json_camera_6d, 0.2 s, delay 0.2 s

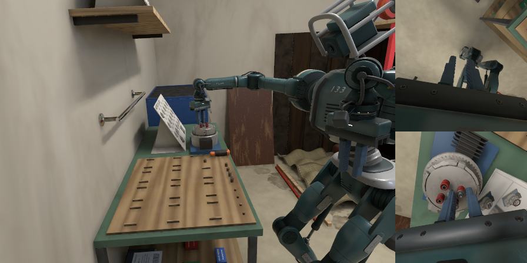R 18 -54 1426, 6 95 30, -78 23 -58, 21. L 341 83 572, 6 95 30, -44 -25 86, 21. Base. Camera 536, -5 -95 -30
{"right": {"position": [0.018, -0.054, 1.426], "rotation": [0.620, 0.203, -0.758, -0.783, 0.229, -0.578], "gripper": 0.021}, "left": {"position": [0.341, 0.083, 0.572], "rotation": [-0.894, 0.182, -0.410, -0.445, -0.248, 0.861], "gripper": 0.021}, "base": [0.000, 0.000, 0.000]}

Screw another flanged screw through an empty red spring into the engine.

{"right": {"position": [0.018, -0.054, 1.427], "rotation": [0.995, -0.076, 0.060, 0.080, 0.293, -0.953], "gripper": 0.021}, "left": {"position": [0.341, 0.083, 0.572], "rotation": [-0.894, 0.183, -0.410, -0.445, -0.248, 0.861], "gripper": 0.021}, "base": [0.000, 0.000, 0.000]}
